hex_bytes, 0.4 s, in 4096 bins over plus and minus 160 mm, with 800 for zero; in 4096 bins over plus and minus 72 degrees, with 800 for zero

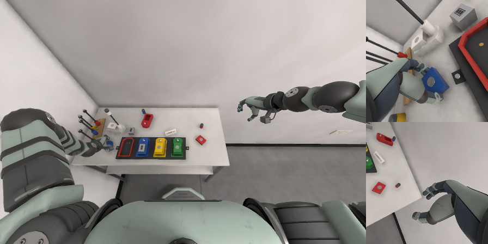R 270 423 324, 0 100 0, -42 0 91, 43, tips 13 11 104, 20 67 106, 6 67 105, -8 34 55. L -479 736 310, -1 100 -1, 35 0 -94, 55, tips 12 -5 104, 20 -73 105, 5 -73 105, -8 -34 55. Base. Head 0 56. Camera 1555, 0 83 56, 100 0 0

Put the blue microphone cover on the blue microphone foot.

80080080080080080075180080080080080080080080080080080080081F80E73D7FE80080E89C81C6C27C07F08AE7F37F48A37EE8008007D9800800800800800
